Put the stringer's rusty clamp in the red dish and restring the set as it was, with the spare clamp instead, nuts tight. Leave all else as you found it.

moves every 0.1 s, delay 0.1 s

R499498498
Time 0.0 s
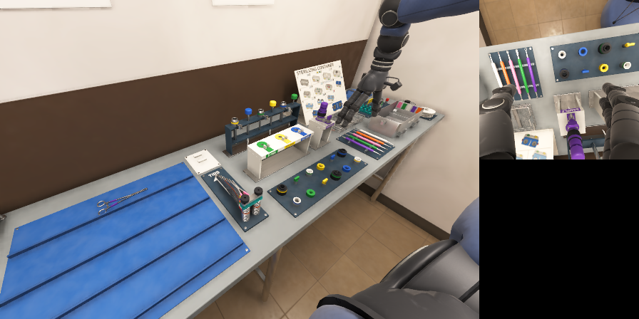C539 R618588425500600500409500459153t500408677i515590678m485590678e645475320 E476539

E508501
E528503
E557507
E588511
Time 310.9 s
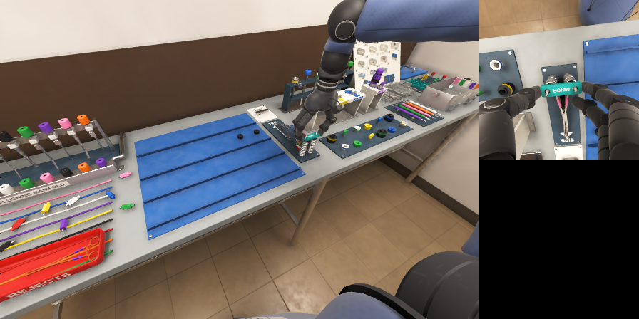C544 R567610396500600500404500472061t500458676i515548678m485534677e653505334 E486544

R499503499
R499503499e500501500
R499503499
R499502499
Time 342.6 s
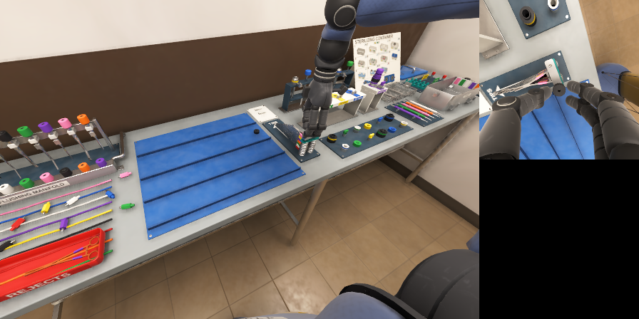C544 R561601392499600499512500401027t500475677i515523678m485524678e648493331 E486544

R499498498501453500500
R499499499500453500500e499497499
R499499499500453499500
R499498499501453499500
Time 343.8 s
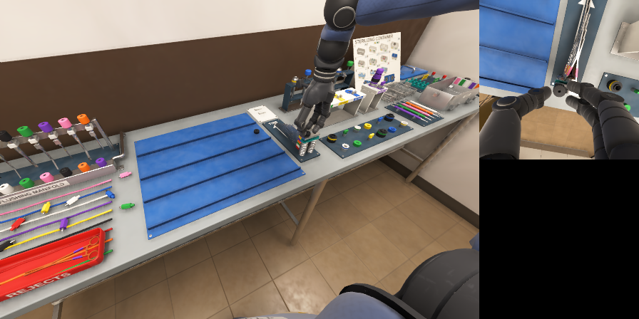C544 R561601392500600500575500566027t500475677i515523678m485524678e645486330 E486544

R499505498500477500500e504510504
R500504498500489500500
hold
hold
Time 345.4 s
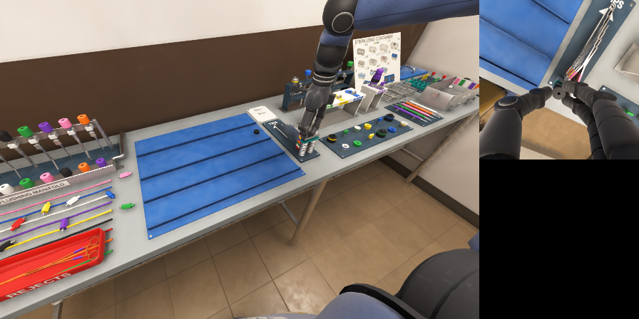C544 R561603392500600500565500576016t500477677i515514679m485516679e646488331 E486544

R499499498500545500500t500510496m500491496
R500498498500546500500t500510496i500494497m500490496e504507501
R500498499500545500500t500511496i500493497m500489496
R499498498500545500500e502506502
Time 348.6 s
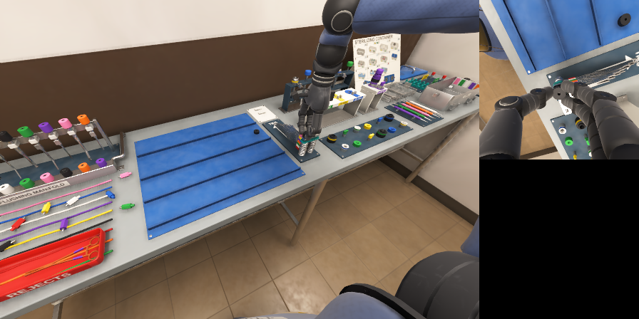C544 R561604392500600499503501600013t500479676i515513677m485514678e651502335 E486544

R499498499500504500500
Rt500511496i500496499
Rt500510497i500497499m500491497
Rt500505498i500498499m500495498e500497498
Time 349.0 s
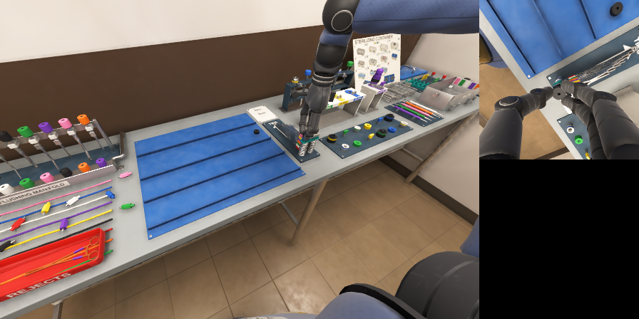C544 R561604392500600499511501599013t500479677i515513677m485514678e651503335 E486544

R499499499501498500500t500500499i500499500m500499500
R499498499501496500500t500499500i500501500m500501500e498493497
R500496498500493500500t500498500i500503500m500503500e497489496
R499493498500483500500t500497500i500504500m500504500e499491496
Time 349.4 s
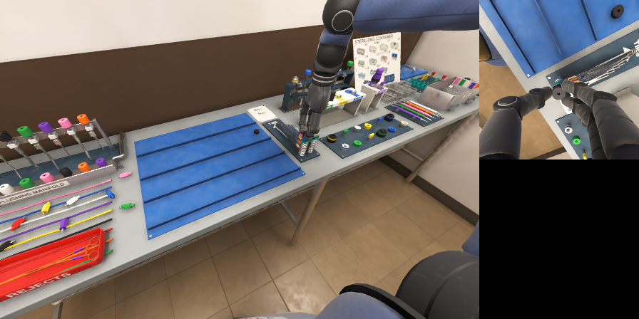C544 R561603392500600500505500600017t500476677i515515678m485516679e650499334 E486544

R499492499500467500500t500496500i500508500m500508500e500495497
R500493499500456500500t500498500i500508500e499496498
R499495499500454500500t500501500i500506500e501498498
R499497499500454500500e500498499
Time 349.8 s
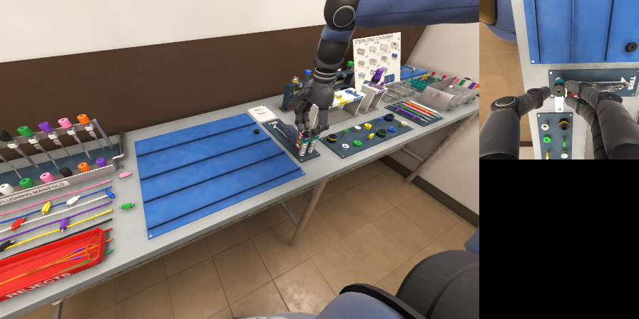C544 R561601392500600500455500589027t500473677i515522678m485523679e649496333 E486544

R499499499500453500500m500500499
R499498498500453500500e500498499
R500498498500453500500
R499498499501453500500e499498499
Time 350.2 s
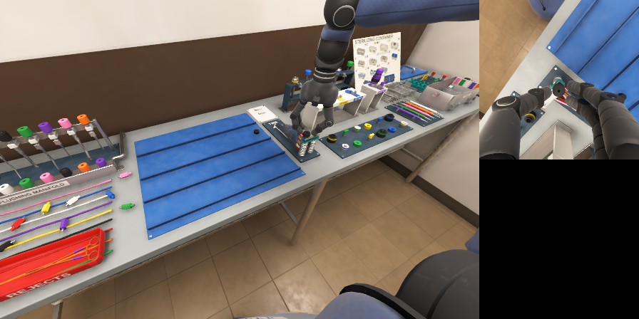C544 R561601391500600499407500537026t500475677i515523678m485523678e649495332 E486544

R499499499501454500500
R499499499500454500500e499498499
R499499499500453500500
R499498499500453500500e499497499
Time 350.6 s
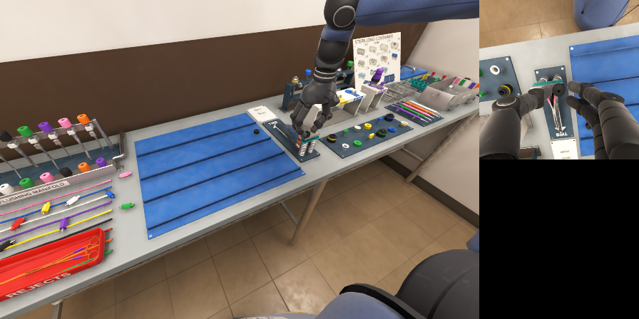C544 R561601392500600499409499458026t500475677i515524678m485523678e648492332 E486544

R500498498500454500500
R499498498501455500500
R499499499501455500500
R499498499500454500500
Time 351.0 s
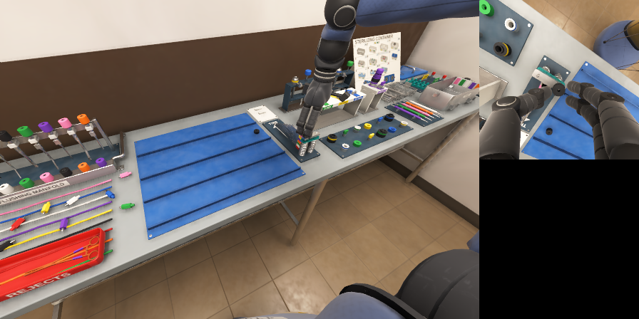C544 R561601392500600500458500409026t500475677i515524678m485523678e648492331 E486544

R499498499500453500500
R499499499501453500500e500498499
R500499498501454500500
R499498498500454500500
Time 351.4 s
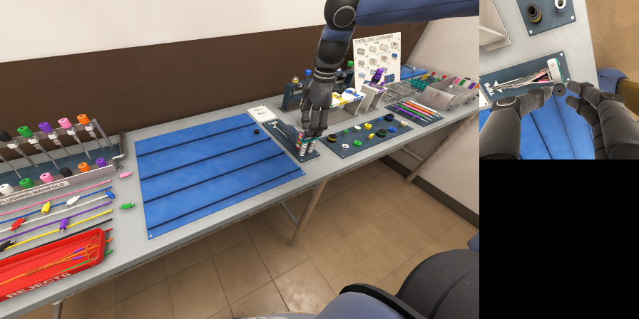C544 R561601392500600500529500404026t500475677i515524678m485523678e648491331 E486544

R499498499500453500500e498497499
R499498500500453500500
R500498499500453500500e499496498
R499498498501453500500
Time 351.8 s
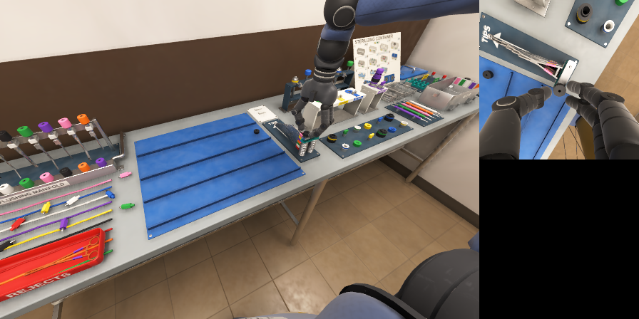C544 R561601392500600499580499440026t500475677i515524678m485523678e647489331 E486544

R499498498501454500500e499497498
R500499499500454500500
R499498499500453500500e499497499
R499498499500453500500
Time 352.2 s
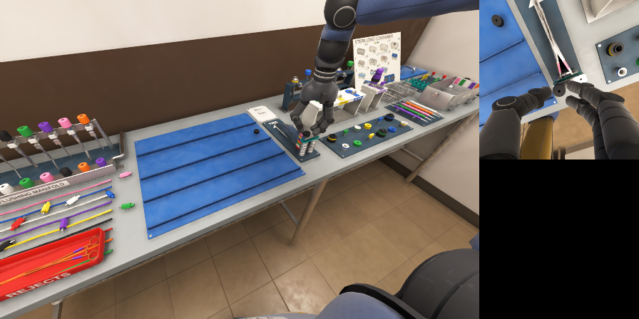C544 R561601392500600500599500517026t500475677i515524678m485523678e645486330 E486544

R499500498500453500500e499496499
R499502498500453500500
R499502499500458500500
R499504499500471500500e505511503
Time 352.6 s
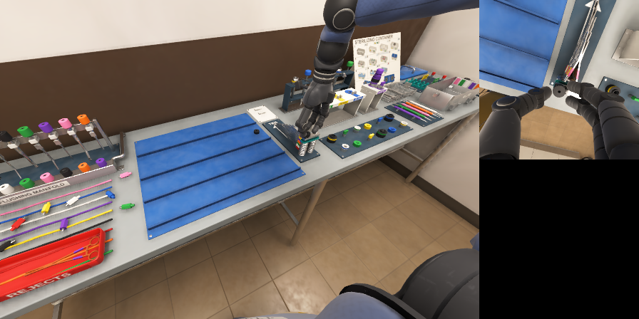C544 R561602392500600499564500576026t500475677i515524678m485523678e644484330 E486544

R500505499500484500500e508517505
R500503498500493500500e506513504
hold
hold
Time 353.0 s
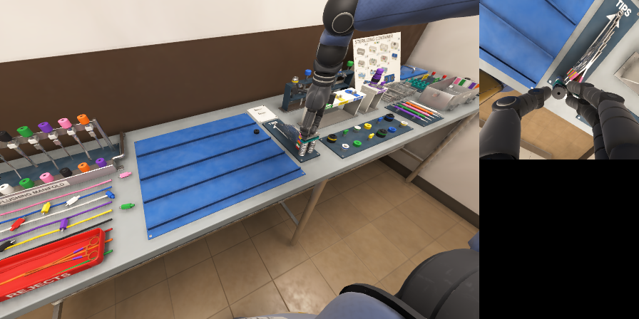C544 R561604391500600499552501585026t500475677i515524678m485523678e646488331 E486544

hold
hold
R500498499501501500500t500505500i500496500m500496500
R500498499501502500500
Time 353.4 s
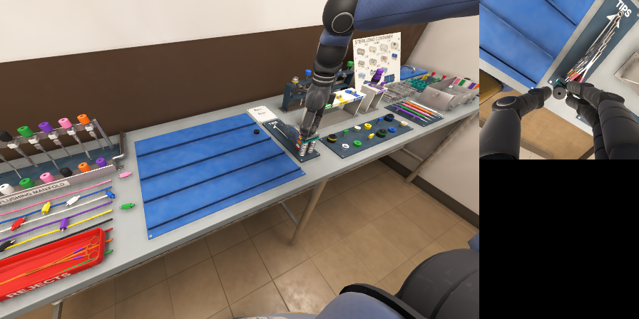C544 R561603392500600500552500585026t500475677i515523678m485523678e646488331 E486544

R499498499500502500500t500502500i500496500m500496500
R499498499500502500500t500499499i500496500m500496500
R499499499500503500500i500496500m500496500
R499499499500503500500i500496500m500496500
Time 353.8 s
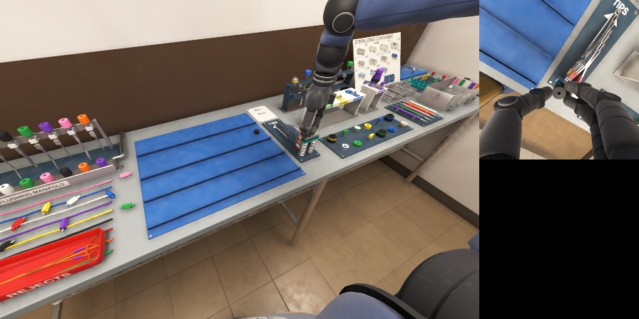C544 R561603392500600500556500583019t500476676i515518678m485518678e646488331 E486544

R499498499500504500500i500496500m500496500
R499498499501508500500t500499500i500496500m500496500
R499498498501523500500i500496500m500501500
R500499498500538500500i500495500m500501500e503506501
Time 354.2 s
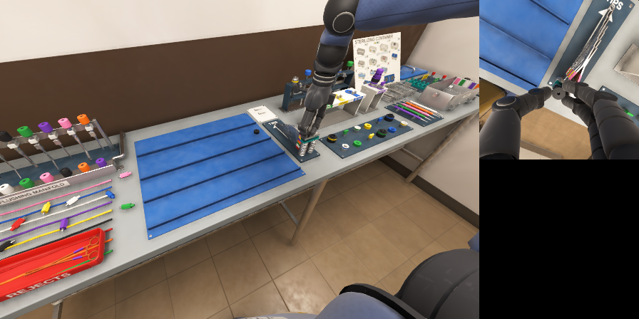C544 R561603392500600501565500576017t500475676i515514678m485516678e647489331 E486544

R500499498500545500500t500502500i500499500m500497499
R499498498500546500500t500507498i500497498m500493498e502506502
R499499498500546500500t500511497i500494497m500490497
R499499498500546500500t500510496i500493496m500490496e503507502
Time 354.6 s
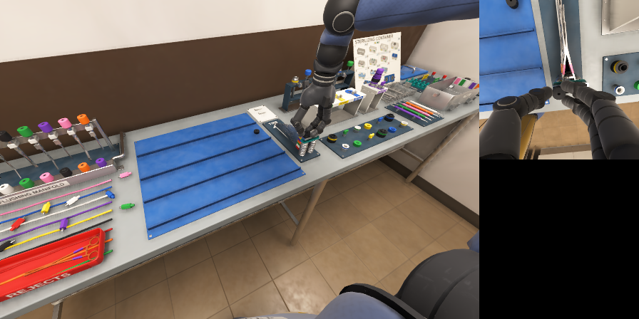C544 R561603392500600500598500518014t500477676i515512678m485515678e647491331 E486544

R499498498500546501500t500509497i500492497m500489496
R499498498500546500500e504507501
R499498498500546500500
R498498498500546500500e502505501
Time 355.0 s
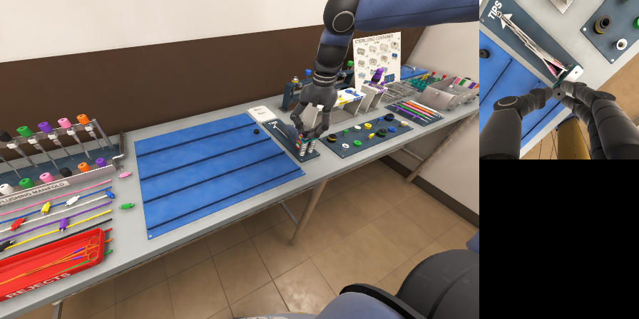C544 R561603392500600500582500442013t500478676i515512677m485515678e648494332 E486544

R498498498500546500500
R498498498500545500500e503506502
R498499499500545500500
R498499499500546500500e503506501
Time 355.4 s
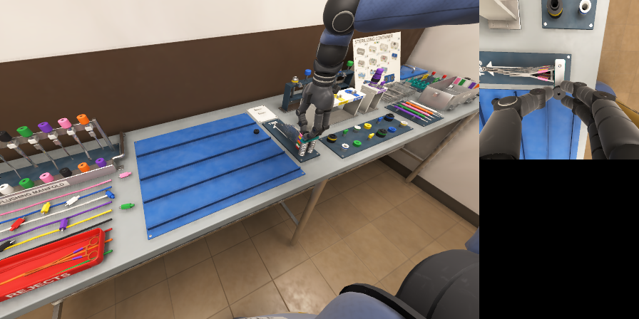C544 R561604392500600500525500403013t500478676i515511677m485514678e649496333 E486544

R498498499500546501500
R498498499501546500500e504506500
R498499500501546500500
R498498500500546500500e502505501
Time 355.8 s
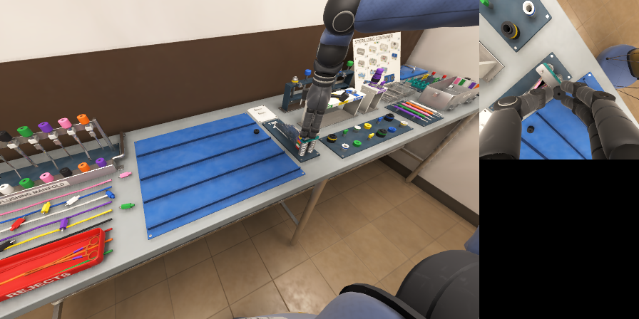C544 R561604392500600501456501410013t500478676i515511677m485514678e650497333 E486544

R498498500500546501500
R498499500500546500500e502504501
R499498500500546500500
R498498500500545500500
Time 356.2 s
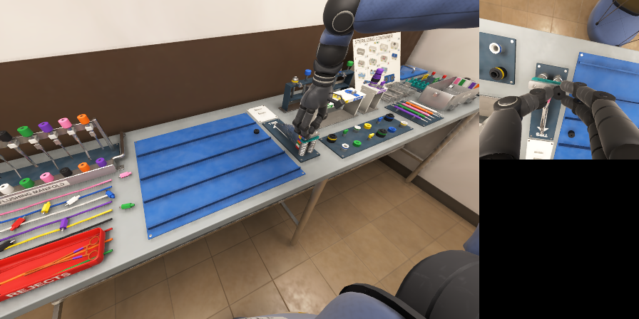C544 R561603391500600500412500453013t500478676i515511677m485514678e650498334 E486544

R499499500500545500500e504506500
R499499500500546500500
R499498500501546500500e503505500
R500499500501546500500
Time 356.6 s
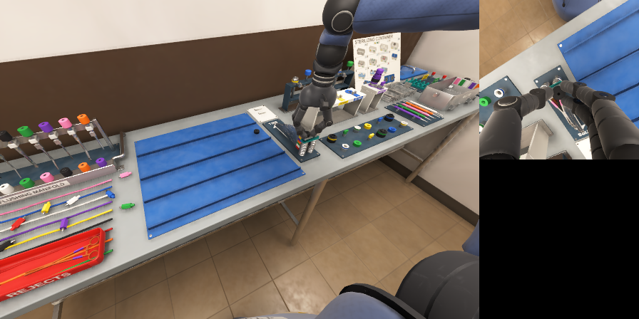C544 R561603391500600500404500529012t500478676i515511677m485514678e650500334 E486544

R500499500500546500500e503505500
R500499500500546501500
R500499500500546500500e503505500
R500499499500546500500t500510497i500494498
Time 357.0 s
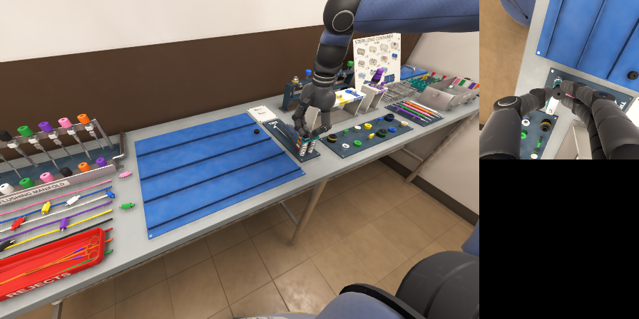C544 R561603392500600500446500584012t500478676i515511677m485514678e651501335 E486544

R500499499500546500500e502505501
R500499499500546500500
R500499499500535500500e502504500
R500499499500516500500
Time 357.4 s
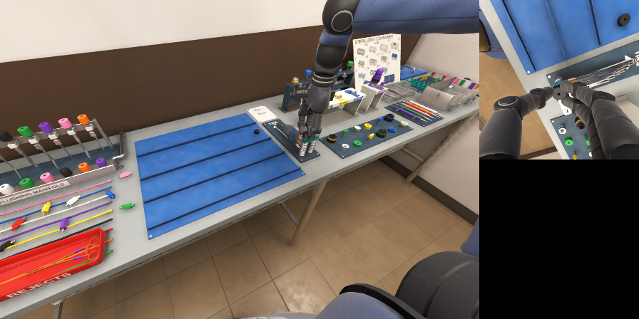C544 R561604392500600500503500600012t500478676i515511677m485514678e651503335 E486544

hold
hold
Rt500507497i500496498m500492497e502499498
R500498498501498500500t500503499i500498499m500497499e500495497
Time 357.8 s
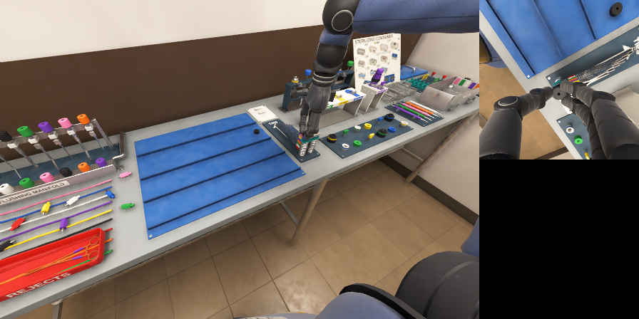C544 R561603392500600500511500599012t500478676i515511677m485514678e651503335 E486544

R500497498500494500500t500499500i500501500m500501500e499492496
R500495499500489500500t500498500i500502500m500502500
R500493499500475500500t500497500i500503500m500503500e499493497
R500491499500460500500t500496500i500503500m500504500e500492496
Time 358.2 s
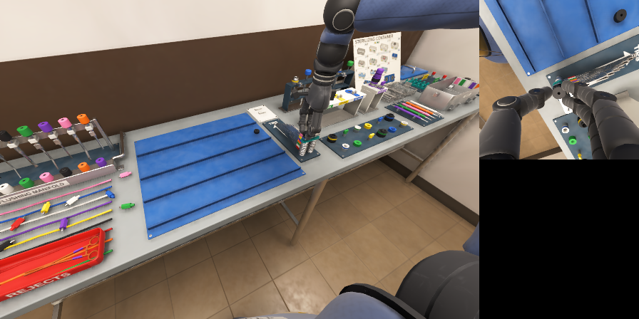C544 R561602392500600500490500599018t500476676i515515678m485517678e650498333 E486544

R499492498501453500500t500497500i500502500e499495497
R499496498501453499500t500501500i500507500m500505500e499498499
R499498499500453499500i500507500m500504500e499498500
R499499500500453500500
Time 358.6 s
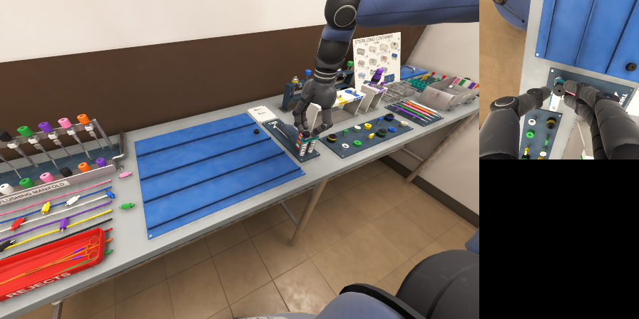C544 R561601392500600500433500574024t500474676i515519678m485521678e650496333 E486544

R499499499500454500500e500499499
R500499498500454499500m500501500
R499498498500453499500e500497499
R499498499500453500500
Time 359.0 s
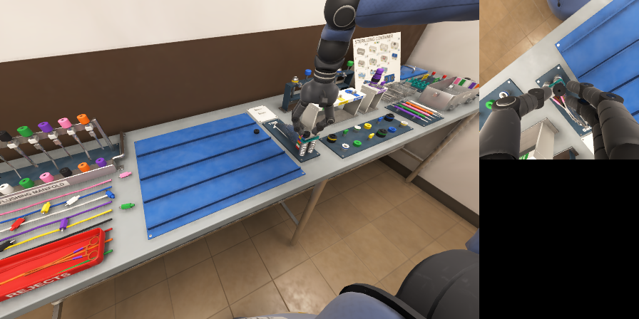C544 R561601392500600500401500511026t500475676i515523678m485523678e649494332 E486544

R499498499500453500500e500497498
R499499499500453500500
R499498499500454500500e499497499
R499498499501455500500
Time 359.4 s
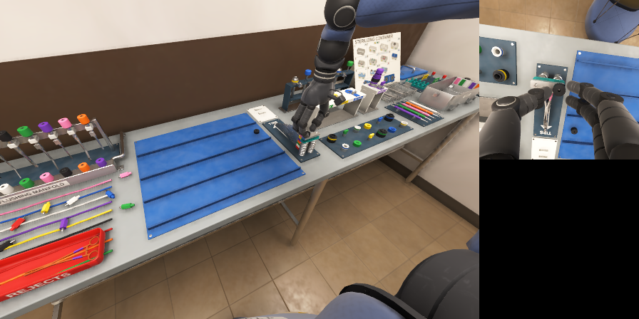C544 R561601392500600500424500435026t500475676i515523678m485523678e648492331 E486544

R499498498501455500500e503506501
R499499498500454499500
R500499499500454499500e500500500
R499498499500453500500
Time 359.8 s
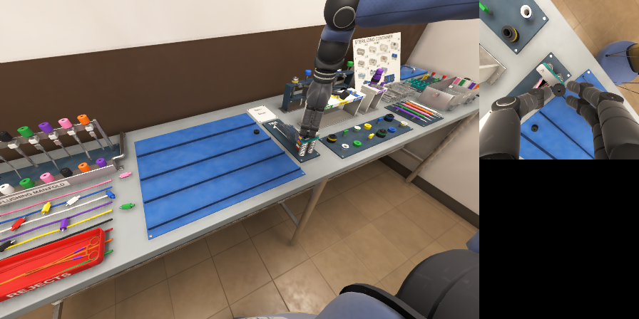C544 R561601392500600500475500403026t500475676i515523678m485523678e648493332 E486544

R499498498500453500500e500498498
R499499499501453500500
R499498499501453500500e500497498
R499498499500453500500
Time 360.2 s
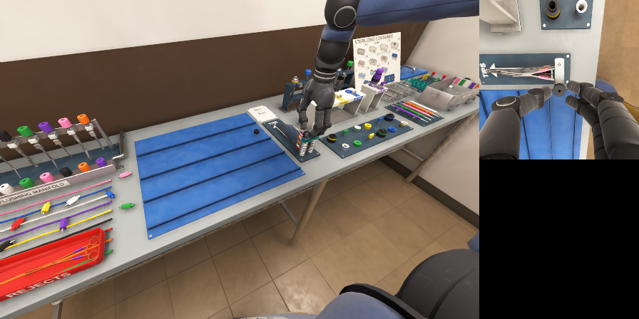C544 R561601392500600500546500411026t500475676i515523678m485523678e648491331 E486544

R499498498500454499500e499497499
R500499498500454499500
R499498499500453500500e500497498
R499499499500453500500
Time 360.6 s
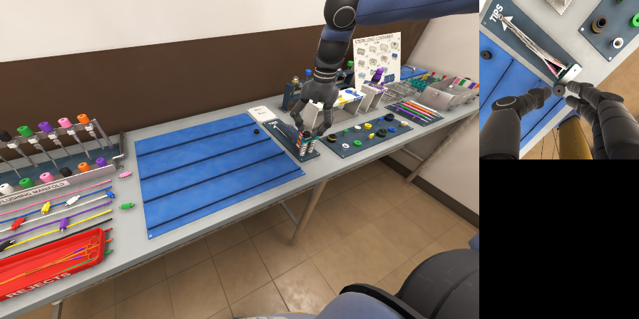C544 R561601392500600500596500472026t500475676i515523678m485523678e646488330 E486544

R499498499501453500500e499497498
R499498499500453500500
R499498499500454500500e499496499
R500501499500454500500
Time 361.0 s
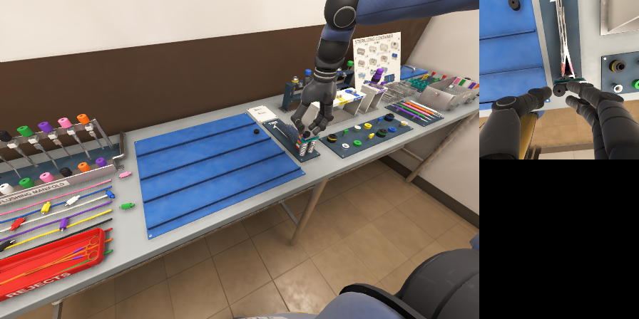C544 R561601392500600500590500543026t500475676i515523678m485523678e645485329 E486544

R500502498500453500500
R499504498500463500500
R499505499501478500500
R499504499501489500500e502508503
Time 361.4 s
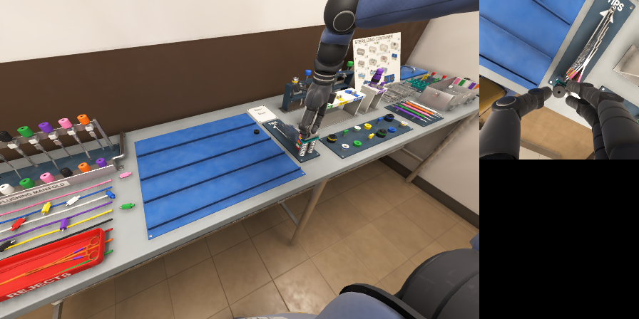C544 R561603392500600500557500582026t500475676i515523678m485523678e645485330 E486544

Re503507502
hold
hold
R499497498499501499500t500501500i500498500m500498500
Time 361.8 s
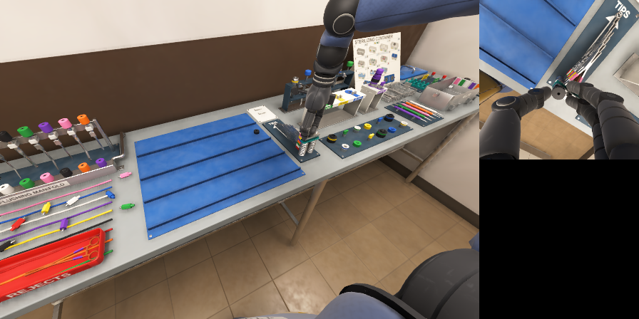C544 R561604392500600500552500586026t500475676i515523678m485523678e646487330 E486544

R499497498499502499500t500504500i500495500m500495500
R499498498500503500500m500495500
Rt500504500i500495500m500494500
R500498499500502500500t500499500i500495500m500494500
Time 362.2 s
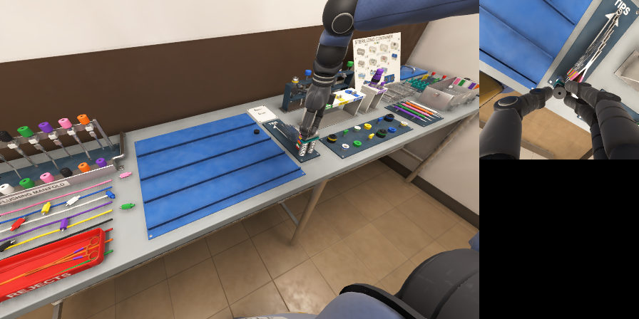C544 R561604391500600500554500584019t500478676i515519678m485519678e645486330 E486544

R499498499500503500500t500498500i500495500m500494500
R499499499500504500500i500499500m500494500
R499499499500509500500t500504499i500497499m500497499
R499499498500524500500t500511497i500493497m500493497
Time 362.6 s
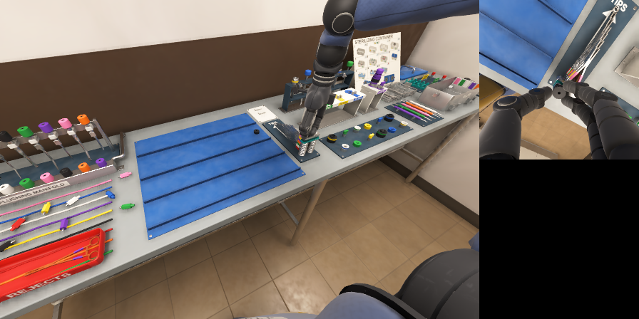C544 R561603391500600499559500581017t500476677i515516678m485515679e645487330 E486544

R499499498500540500500t500517494i500488495m500488494e503506501
R499499498500546500500
R499498498500547499500t500516493i500488495m500487494
R499498498500547499500e503507502
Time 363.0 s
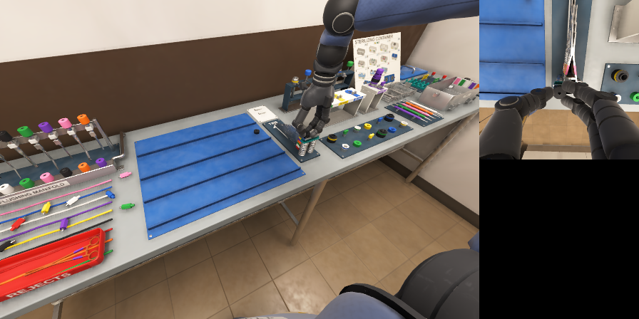C544 R561604391500600499594500533013t500479676i515514677m485514678e646489331 E486544

R499498498500547500500
R500498498501546500500e504507501
R500498498500546500500
R499498498500546500500e502506502
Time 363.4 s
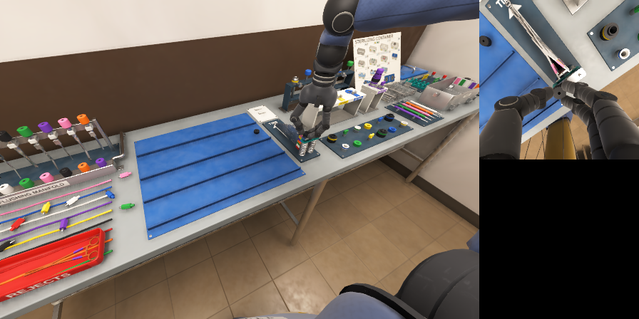C544 R561604391500600500593500463012t500479676i515514677m485514678e647491331 E486544

R499498498500546500500
R499498498500545500500e502506501
R499498498500545500500
R499498498500546499500e502506502
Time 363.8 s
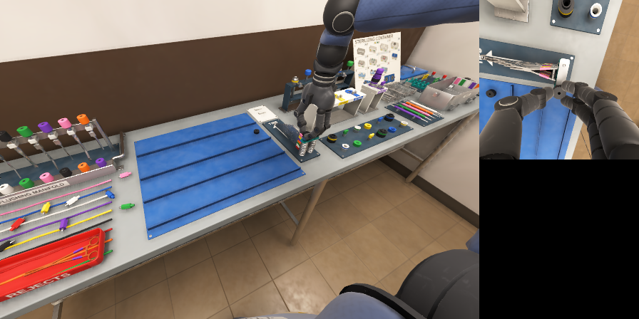C544 R561603391500600500547500412012t500479676i515514677m485514678e648493332 E486544

R499498498500546499500
R499498498500545500500e502505501
R499498498500545500500
R499498498500546500500e502506502
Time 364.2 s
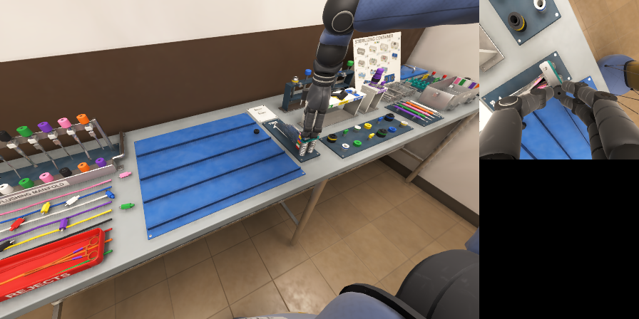C544 R561603391500600500478500402012t500479676i515513677m485514678e649495333 E486544

R499499498500546500500
R499498498500546500500e503506501
R499498498500546500500
R499498498500545500500e502506501
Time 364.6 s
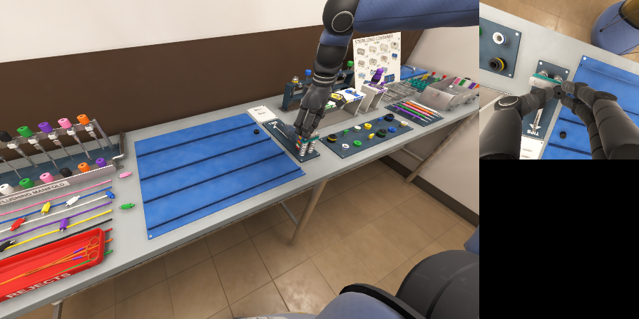C544 R561604391500600500420500440012t500479676i515513677m485514678e649497333 E486544

R499498498500545500500
R499498498500546500500e502505501
R499498498500546500500
R499498498500545500500e502506501
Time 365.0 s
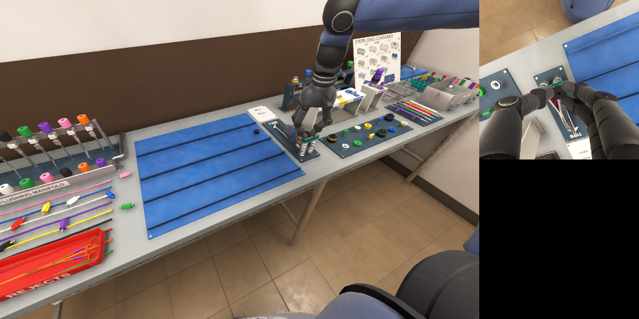C544 R561604391500600500400500507012t500479676i515513677m485514678e650498334 E486544

R499499498500545500500
R499498498500546500500e502505501
R499498498500546500500
R499499498500546500500e502506501
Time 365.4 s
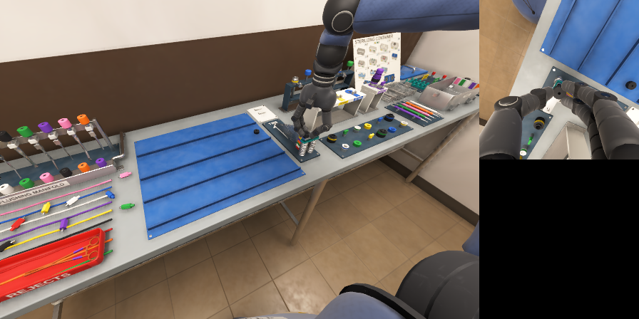C544 R561604391500600500428500570012t500479676i515513677m485514678e650500334 E486544

R499498499500546500500
R499498498500545500500e501505501
R499499498500545500500
R499498499500532500500
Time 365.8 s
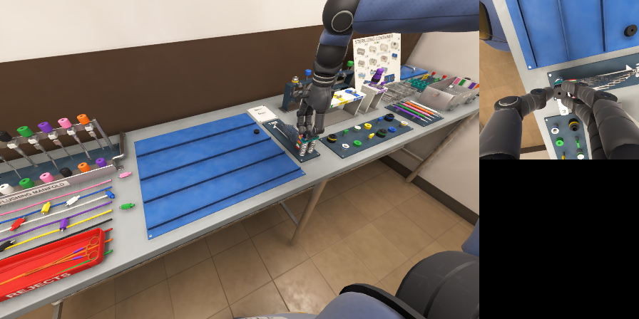C544 R561604391500600500490500600012t500479676i515514677m485514678e651501335 E486544

hold
R499499498500502500500
hold
Rt500514495i500491497m500489496
Rt500507498i500496499m500495499
R499498499500498500500t500499500i500501500m500501500
